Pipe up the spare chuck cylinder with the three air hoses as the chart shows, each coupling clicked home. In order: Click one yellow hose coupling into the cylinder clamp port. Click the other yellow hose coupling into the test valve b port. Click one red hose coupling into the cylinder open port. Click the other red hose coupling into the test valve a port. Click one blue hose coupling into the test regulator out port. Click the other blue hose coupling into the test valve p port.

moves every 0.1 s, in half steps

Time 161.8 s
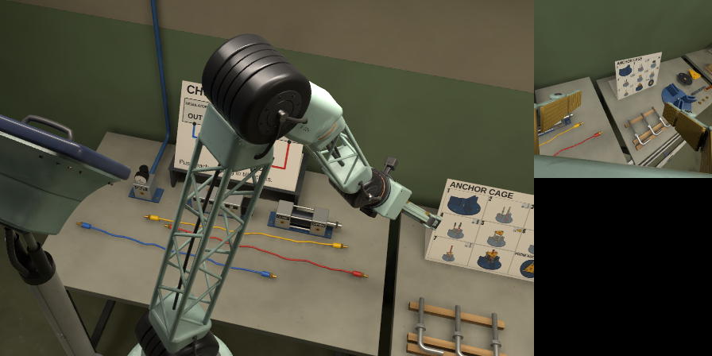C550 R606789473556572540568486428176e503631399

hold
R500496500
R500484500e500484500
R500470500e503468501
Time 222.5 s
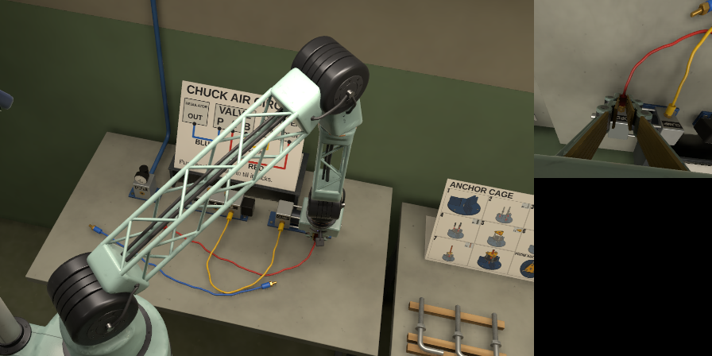C550 R559875503507594533402500521015e539678466

R506498524
R506498524
R506500524
hold
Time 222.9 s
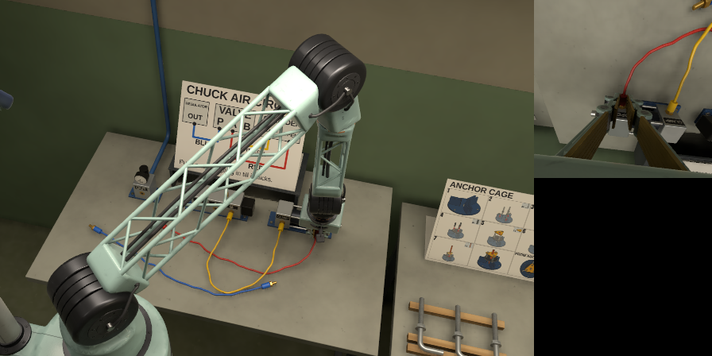C550 R559875505507595531402500521016e538678467

hold
R503500507
R500500500504498500509
R499500498
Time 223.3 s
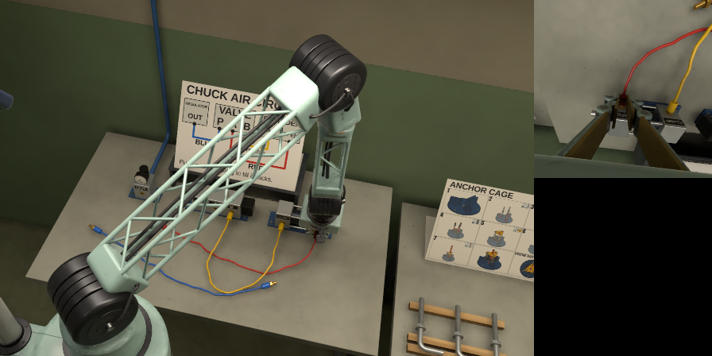C550 R559875505507594532402500520016e539678467

R498500496
hold
hold
hold
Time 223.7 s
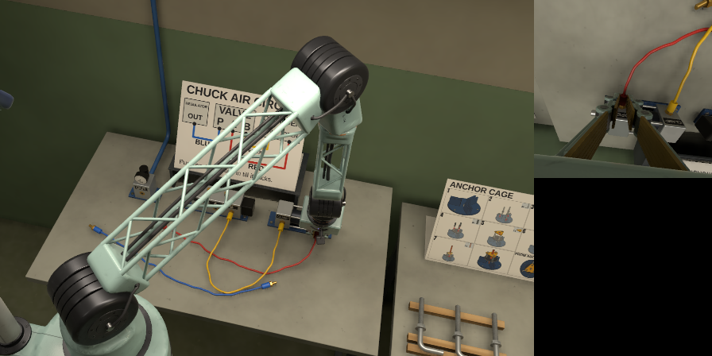C550 R559875505507594534402500520016e539679466

hold
R500500500
R499500503500500500514
hold
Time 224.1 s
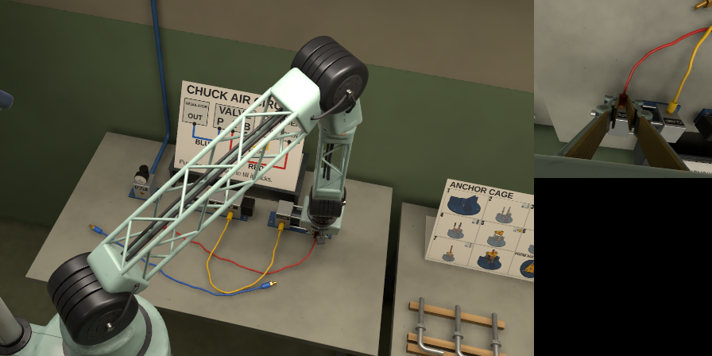C550 R559875505507594534402500520016e539679466

hold
R501500502
hold
hold
R499496498
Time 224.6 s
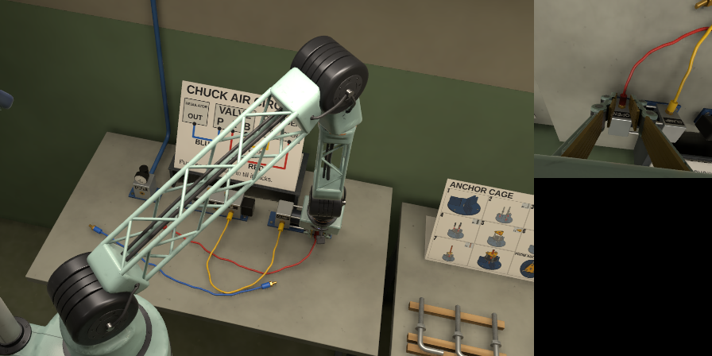C550 R559875506507594534402500520031e539679466

R497482493
R489466485498496501500
R465452480498488501500
R442450481498480501500
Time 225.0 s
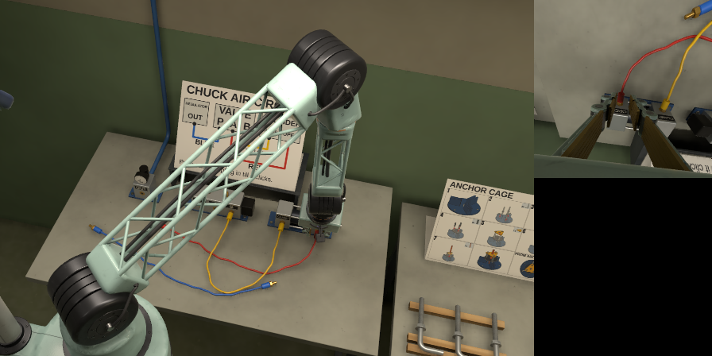C550 R556868503505594533401500516031e536672463

R418466491498472501500
R399486503498466501500
R392498511496466502500
R388500512496466502500
